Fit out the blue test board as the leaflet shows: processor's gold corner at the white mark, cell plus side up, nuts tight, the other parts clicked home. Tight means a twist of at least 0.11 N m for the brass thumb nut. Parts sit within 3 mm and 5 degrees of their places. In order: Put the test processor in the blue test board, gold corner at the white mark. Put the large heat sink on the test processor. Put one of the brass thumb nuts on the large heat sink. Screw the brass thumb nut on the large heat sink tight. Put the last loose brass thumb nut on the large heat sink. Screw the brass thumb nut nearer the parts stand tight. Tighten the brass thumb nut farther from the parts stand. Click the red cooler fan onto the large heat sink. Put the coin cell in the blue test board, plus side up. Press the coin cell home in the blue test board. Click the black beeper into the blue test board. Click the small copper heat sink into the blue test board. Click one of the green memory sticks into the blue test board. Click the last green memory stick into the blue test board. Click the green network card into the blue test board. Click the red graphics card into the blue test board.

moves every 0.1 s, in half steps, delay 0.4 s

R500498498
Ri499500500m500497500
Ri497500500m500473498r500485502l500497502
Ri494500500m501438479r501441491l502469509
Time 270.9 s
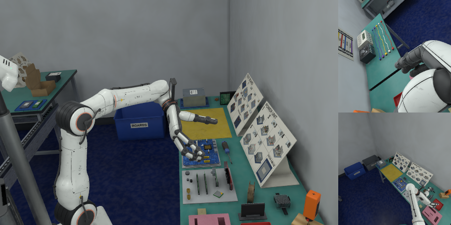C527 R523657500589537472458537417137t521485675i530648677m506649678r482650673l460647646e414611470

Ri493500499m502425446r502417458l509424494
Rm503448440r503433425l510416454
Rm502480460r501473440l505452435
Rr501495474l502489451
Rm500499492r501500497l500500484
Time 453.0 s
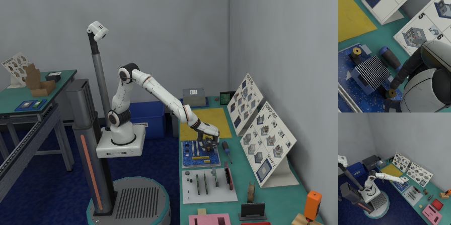C527 R535747616501600498594500535010t521544677i522589678m509561605r486557593l470556584e431643659

R500498500500466502500
R498498502500466502500
R498500502502472502500
Ri500501501
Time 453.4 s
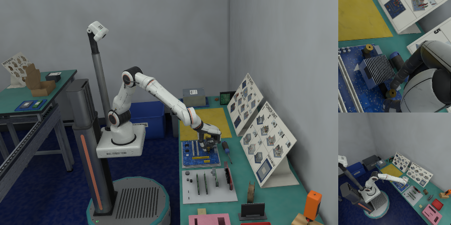C527 R535747616502600498580500559010t521544677i522589678m509561605r486557593l470556584e436647654

hold
R497500505
Ri499502500
R495500507i499503500
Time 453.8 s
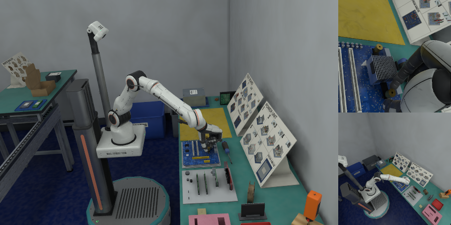C527 R535747615502600498564500577009t521544677i522588677m509561605r486557593l470556584e441651650

hold
Ri499504501
hold
Ri499505501
hold
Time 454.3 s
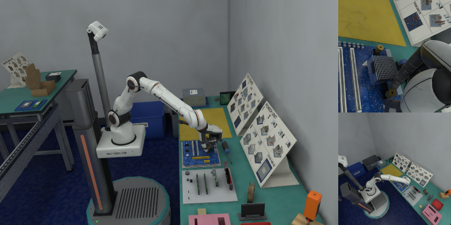C527 R535747615502600499563499578009t521544677i522587678m509562606r486557593l470556584e441652649

Rt500505500i500497501
R497500505
R498500502t500505500i500495500
R498498500t500501500i500499499
Rt501504499i501494498m500500499
Rt501507498i502490497m500500495r500500496l501500496
Rt501504498i501493498
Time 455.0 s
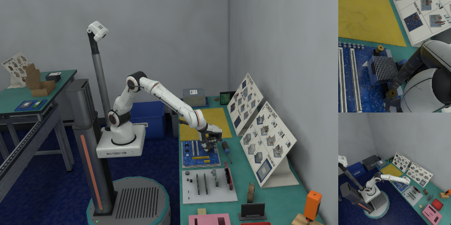C527 R535747616502600499563499578004t521548677i522585679m509562606r486557593l470556584e441652649

Rm500500495r500500496l501501496
Rm500500495r500500496l500501496
Rt500505499i501492498r500500496
Rt500507499i501491498m500500496r500501496l500501497
Rt501508498i502490497m500500496r500501496l500501497
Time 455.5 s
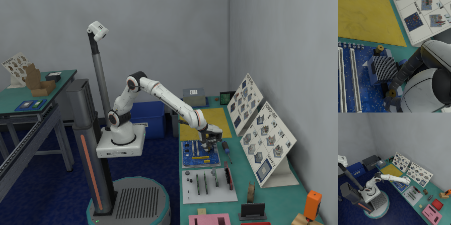C527 R535747616502600499563500578003t521549676i523584678m509562602r486557590l470556581e441652649

R498498500t501509498i502489497m500500496r500501496l500501497
Rt501510497i502488496m500500496r499501497l500501497
Rm500501496r499502498l500501498
Rt501507498i501491497r499502498l500501498
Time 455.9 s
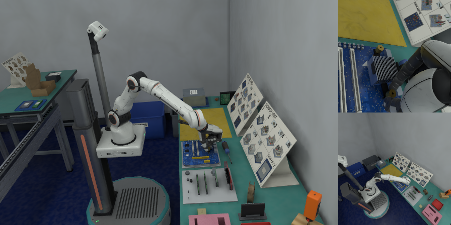C527 R535747616502600499563500578003t521549676i522584678m509562597r486557585l470557577e441652649

Rt500508498i501490497m500501498
Rt501509498i502489497r500502499
R498498500500502500500t501510497i502488496r500502499
R498498500500514500500t501509498i502489497m500500499
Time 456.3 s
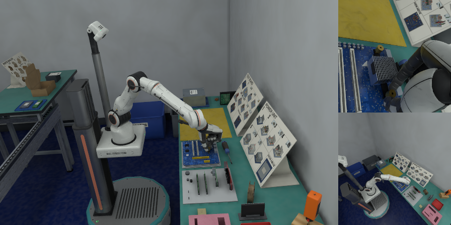C527 R535747616502600499563500578003t521549676i523583678m509563591r486558581l469559573e441652649

R498498500500528500500t500505499i500493498
R496498501498534498500m500500501r500500501l501500501
R496498501498536498500t501506498i501493498
R498496500500536498500t502507498i501491497
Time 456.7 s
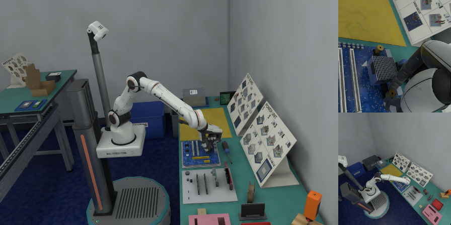C527 R535747616501600499565500576004t522549676i523583678m509564590r486561579l469559572e441652649

R498496500500536498500t503508498i502490497r500500499
R498496500498536498500t503509498i501490497m500500499
R498496502498536498500t504510497i502489496
R498496502498536498500l500500499
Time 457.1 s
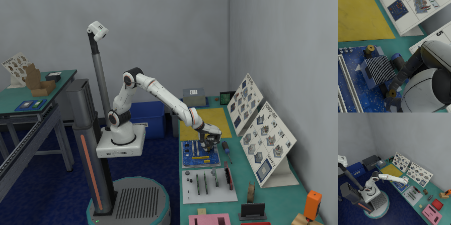C527 R535747616501600499582500557003t520549676i523583678m509564590r486561580l469559573e437647654

R498496500498536498500t505509497i501491497
R498496500498534498500t506510497i501491497
R498494500498532498500i501490497
R498494500498520498500
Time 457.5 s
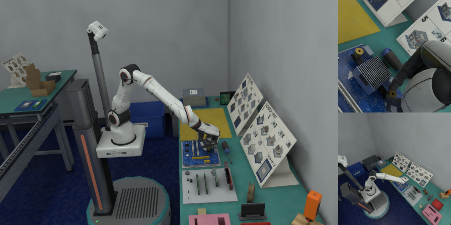C527 R535747616501600499594500533003t519549676i523582678m509564589r486561580l469559573e432643659

Rt507511497
hold
R498496500500500500500
hold
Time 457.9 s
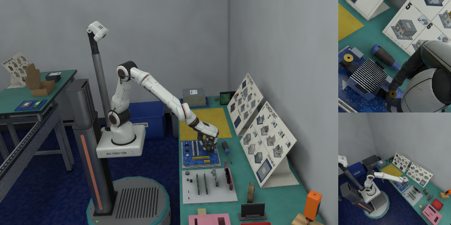C527 R535747616501600499600500510003t518549676i523582678m509564589r486561580l469559572e427640663

hold
R498498500t505507498i500493498
Rt501502500i500498500
Rt500499500i500501500
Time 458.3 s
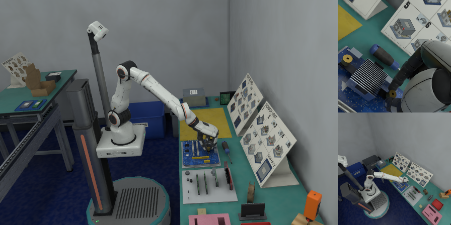C527 R535747616501600498600499509003t519549676i523582678m509564589r486561580l469559572e427640664

Rt500499500i500501500
Rt501498500i500502500
Rt501498500i500502500
Rt501497500i500503500
Rt500499500
Rt501499500i499503500m500498507r500500504l501498505
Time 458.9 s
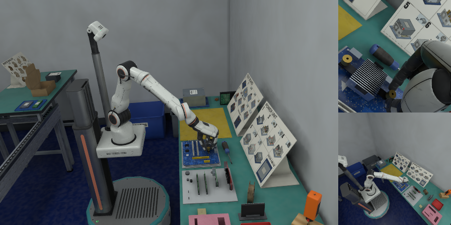C527 R535747616501600498600499509006t518547676i523584678m509564589r486561580l469559572e427640664

Rm500499506r500498505
Rt502499500m500499510r500497510l501497508
Rl500499505
Ri499500500m499501505r499501505l500500504
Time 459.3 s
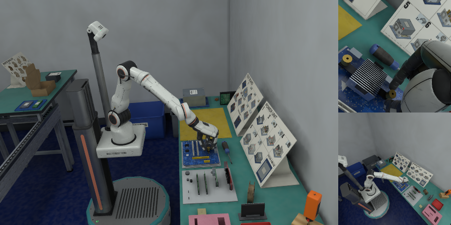C527 R535747616501600498600499509009t519545676i523587678m509564589r486561580l469559572e427640664

Rm499500503r500500503l501500502
Rm500500503r500500503l501500502
R498498500500496500500m500500503r500499502l501500502
R498498500500482500500m500500503l500500502
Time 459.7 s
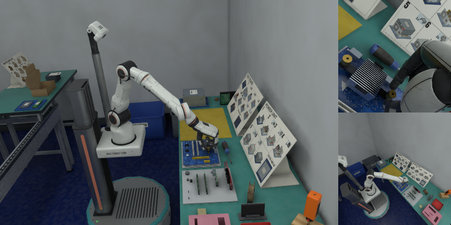C527 R535747616501600498600499509010t521544676i522589678m509562600r486558590l469556581e427640664

R498498500500470500500r500499501
R498500500500466500500
R500498500502464500500
R500500500502464500500
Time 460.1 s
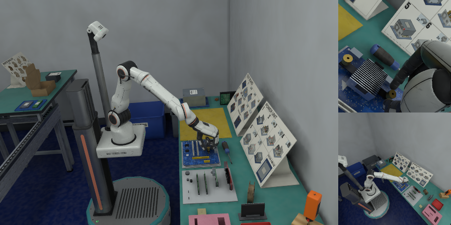C527 R535747616501600498599499512010t521544676i522589678m509562604r486558593l470556583e427640664

R500500500502464500500
R500498500500466502500
R500498500500466502500
R498498500502464502500
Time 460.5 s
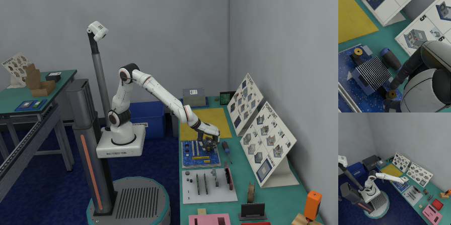C527 R536747616502600498593499537010t521544676i522589678m509562605r486557594l469556584e431643659

R498500500502464502500
R498500500502466500500
R498500502500466502500
R498500502500472502500
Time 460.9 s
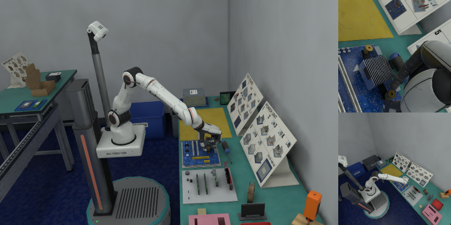C527 R536747616502600498579500561010t521544676i522589678m509562605r486557594l469556584e436647654

R499500504502484502500i500502500
hold
Ri499504500
hold
